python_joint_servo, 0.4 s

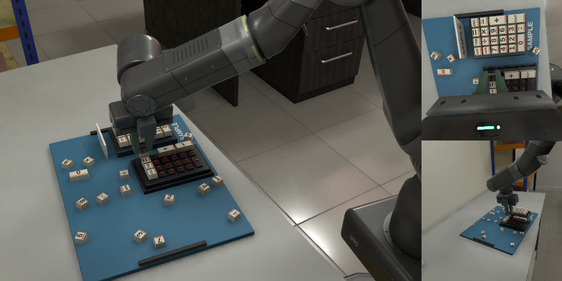R joints 21 40 77 -16 58 75, 546 -315 63, 1 -26 -97, -100 -3 0, 15. Torso joints 329. Base. Camera 697 492 685, -28 -75 -60, -94 35 -1
arm.servo_j([0.374, 0.697, 1.344, -0.282, 1.016, 1.302])
arm.gripper.move(0.015)
torso.move(0.329)
base.move(0.000, 0.000, 0.000)

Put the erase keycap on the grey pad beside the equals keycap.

arm.servo_j([0.374, 0.706, 1.352, -0.284, 0.999, 1.308])
arm.gripper.move(0.030)
